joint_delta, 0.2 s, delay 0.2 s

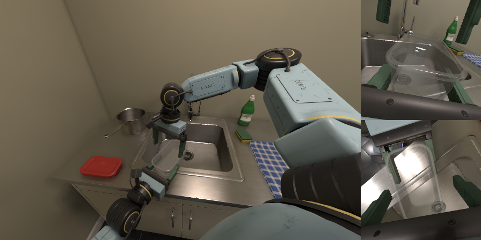R joints 116 53 -121 117 -73 68 -54, 384 -217 332, -4 17 -98, 94 34 2, 110. L joints 20 6 -60 100 -143 18 -15, 367 -203 265, 38 -92 -6, -93 -38 0, 77. Torso joints 371. Camera 91 -54 682, 66 -51 -56, -61 -79 0

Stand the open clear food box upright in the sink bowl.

R454503478504450476488500 L499500500500499500500493
